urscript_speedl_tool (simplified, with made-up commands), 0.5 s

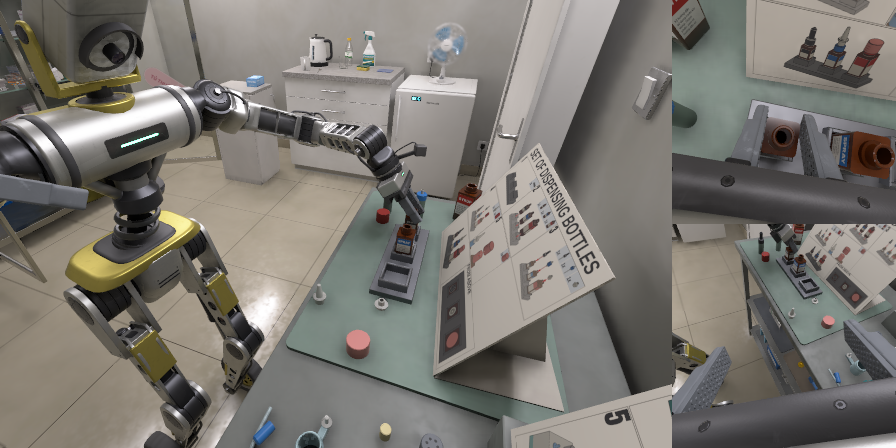R -302 182 321, 67 52 52, 72 -31 -62, 110. L 198 437 683, 58 79 -22, -35 0 -94, 31. Camera 525, 0 56 83, 100 0 0

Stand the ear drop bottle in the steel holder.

right: speedl(in_tool([0.000, 0.000, 0.000, 0.00, 0.00, 0.00]), a=5)
right: rq_move(0)
left: speedl(in_tool([-0.006, 0.000, 0.008, 0.01, 0.00, 0.00]), a=5)
left: rq_move(206)
